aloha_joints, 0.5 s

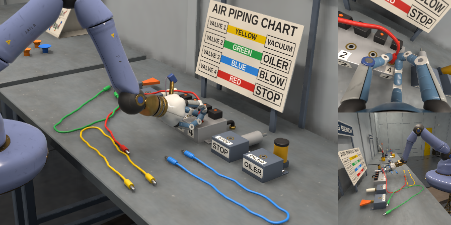R joints -12 44 -15 117 -33 -53 117, 666 98 71, 82 40 -40, 40 -91 -9, 9, tips 0 -13 147, 13 6 145, 4 9 140. Torso joints 530. Base. Camera 317 -1325 714, 16 90 -40, 98 -17 1
[-0.214, 0.766, -0.258, 2.044, -0.585, -0.933, 2.045, 0.07, 0.000, -0.013, 0.147, 0.013, 0.006, 0.145, 0.004, 0.009, 0.140, 0.530, 0.000, 0.000, 0.000]

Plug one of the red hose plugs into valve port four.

[-0.237, 0.746, -0.282, 2.058, -0.595, -0.916, 2.061, 0.15, 0.000, 0.009, 0.131, -0.013, -0.007, 0.125, 0.015, -0.004, 0.126, 0.530, 0.000, 0.000, 0.000]
